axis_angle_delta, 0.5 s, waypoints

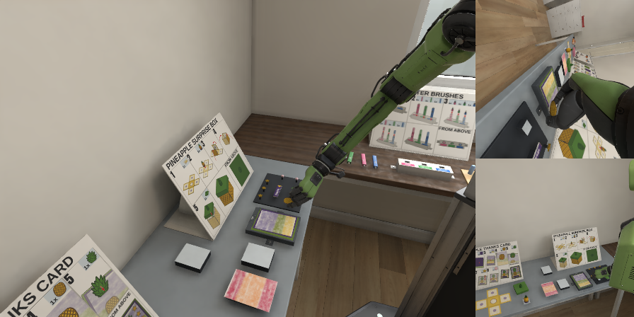R 232 -462 59, 51 -45 -74, 69 72 3, 17, tips 15 25 124, 15 70 126, 6 44 66, -10 41 59. Camera 745 150 728, -38 -76 -53, -89 45 -2

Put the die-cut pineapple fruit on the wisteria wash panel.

position: 7.1 5.0 -0.4; rotation: -0.47 -0.73 -0.50 5.6; gripper: 0.2; thumb: 0.1 0.7 -0.1; index: 0.1 -0.7 -0.1; middle: 0.0 0.0 0.0; ring: 0.0 0.0 0.0
